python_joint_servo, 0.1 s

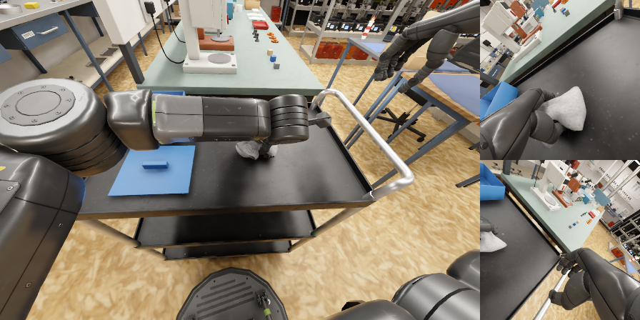R joints 150 82 -94 99 96 -96 14, 426 -451 1083, 0 0 -100, 100 9 0, 40, tips 15 19 124, 21 75 125, 4 74 126, -13 75 122, -28 77 109. L joints 112 -12 -93 85 -116 90 -82, 471 -185 866, 0 0 -100, -100 -1 0, 13, tips 17 -46 116, 21 -72 124, 4 -76 124, -12 -82 122, -28 -84 110. Torso joints 158. Base. Head -16 40. Camera 174 -27 1229, 59 -20 -78, -26 -96 5
right.servo_j([2.619, 1.429, -1.638, 1.736, 1.672, -1.682, 0.245])
right.gripper.move(0.040)
right.move_thumb(0.015, 0.019, 0.124)
right.move_index(0.021, 0.075, 0.125)
right.move_middle(0.004, 0.074, 0.126)
right.move_ring(-0.013, 0.075, 0.122)
right.move_little(-0.028, 0.077, 0.109)
left.servo_j([1.959, -0.214, -1.629, 1.481, -2.025, 1.575, -1.428])
left.gripper.move(0.013)
left.move_thumb(0.017, -0.046, 0.116)
left.move_index(0.021, -0.072, 0.124)
left.move_middle(0.004, -0.076, 0.124)
left.move_ring(-0.012, -0.082, 0.122)
left.move_little(-0.028, -0.084, 0.110)
torso.move(0.158)
base.move(0.000, 0.000, 0.000)
head.move(-0.273, 0.697)

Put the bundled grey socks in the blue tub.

right.move_index(0.021, 0.074, 0.125)
left.servo_j([1.960, -0.213, -1.628, 1.481, -2.024, 1.576, -1.430])
left.gripper.move(0.000)
left.move_thumb(0.017, -0.046, 0.119)
left.move_index(0.020, -0.063, 0.123)
left.move_middle(0.004, -0.069, 0.124)
left.move_ring(-0.012, -0.069, 0.122)
left.move_little(-0.028, -0.072, 0.110)
